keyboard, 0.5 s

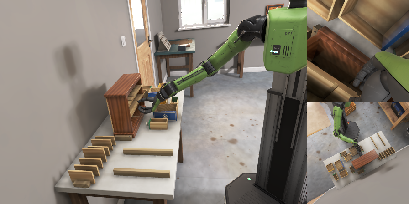R -142 539 1137, -99 -3 16, -3 100 0, 22, tips 15 28 124, 21 65 125, 4 65 125, -12 65 121. Base. Camera 663, -5 42 91, 99 11 0

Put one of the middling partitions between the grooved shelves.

> d19 s4 l1 x1
